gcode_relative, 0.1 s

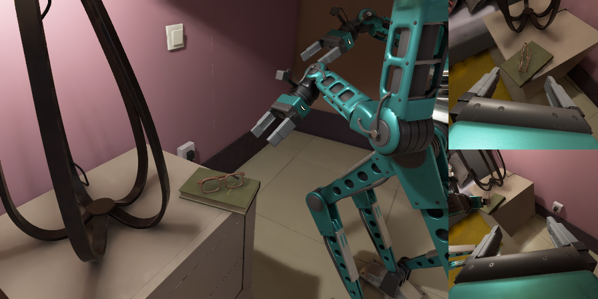R 437 -68 273, 29 80 -53, 94 -35 -1, 94. L 307 277 149, 13 77 -63, 91 -34 -23, 94. Camera -177 791 503, 68 -54 -49, -62 -79 0

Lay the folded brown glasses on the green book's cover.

M2
